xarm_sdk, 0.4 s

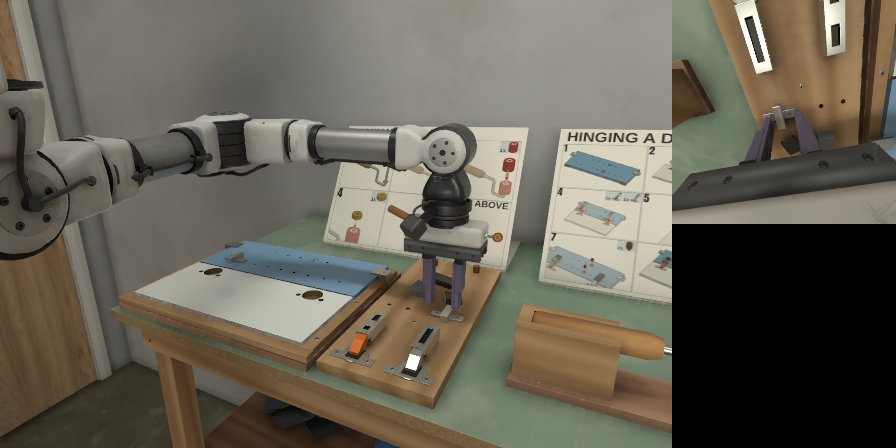R 658 -317 34, -1 0 -100, -1 100 0, 30. Base. Camera 65 -495 344, 81 50 -30, 51 -86 -4
arm.set_servo_cartesian([658.4, -316.8, 34.1, 180.0, -0.3, -179.6])
arm.set_gripper_position(230)
base.move(0.0, 0.0, 0.0)

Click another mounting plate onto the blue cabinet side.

arm.set_servo_cartesian([658.6, -324.5, 16.3, 180.3, -0.1, -179.6])
base.move(-0.2, -0.1, 0.0)
